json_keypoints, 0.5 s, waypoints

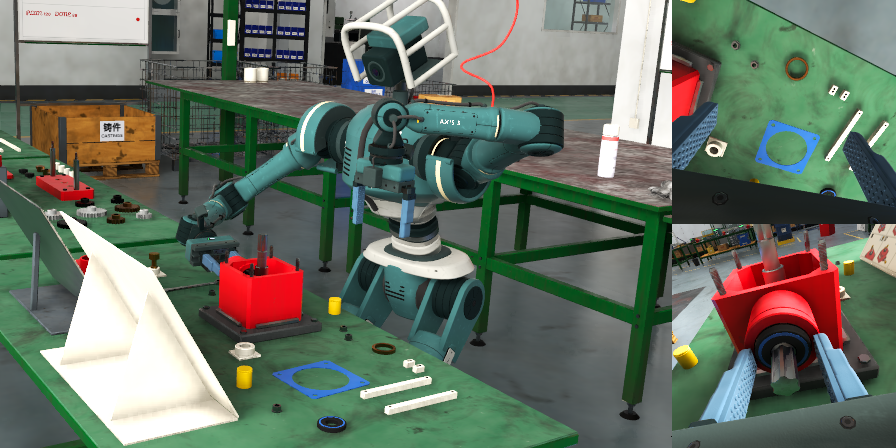R 484 -58 86, 19 96 -18, 98 -20 0, 51. L 425 309 253, 0 -2 -100, 0 100 -2, 110. Base. Camera 1730 1440 654, -70 -67 -23, -70 71 6
{"right": {"points": [461.2, -173.7, 107.0, 449.6, -50.8, 86.0, 519.4, -64.9, 85.8]}, "left": {"points": [425.1, 311.2, 373.0, 425.4, 374.3, 252.0, 424.8, 244.3, 254.0]}, "base": [0.0, 0.0, 0.000]}

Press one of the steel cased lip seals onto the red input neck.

{"right": {"points": [459.7, -180.6, 103.1, 448.0, -57.8, 82.0, 517.8, -71.8, 81.8]}, "left": {"points": [425.0, 310.8, 373.1, 425.3, 374.0, 252.2, 424.7, 244.1, 254.1]}, "base": [-0.1, -0.2, -0.001]}
